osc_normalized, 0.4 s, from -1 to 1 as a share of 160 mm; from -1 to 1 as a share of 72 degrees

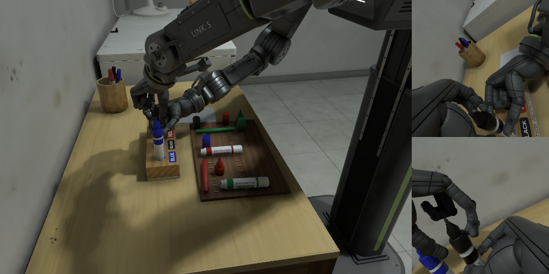R 572 69 829, 35 88 -33, 93 -37 1, 7, tips 16 25 104, 13 52 105, 6 37 53, -8 36 47, -18 35 43. L 574 78 870, 3 3 -100, -50 87 1, 29, tips 12 -18 104, 20 -61 105, 5 -59 105, -8 -34 51, -18 -33 46. Base. Camera 554 683 1195, -13 -83 -54, -99 16 -1

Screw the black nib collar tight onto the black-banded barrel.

[0.001, -0.003, 0.000, 0.000, 0.000, 0.000, 1.00, 0.000, 0.000, 0.000, -0.005, 0.011, 0.007, 0.000, 0.000, 0.000, 0.000, 0.000, 0.000, 0.000, 0.000, 0.000, -0.003, 0.001, -0.005, -0.058, 0.046, 0.483, 0.34, 0.000, -0.007, 0.001, -0.003, 0.018, 0.003, 0.000, 0.000, 0.000, 0.001, 0.004, 0.015, -0.002, 0.000, 0.006, 0.000, 0.000, 0.000]
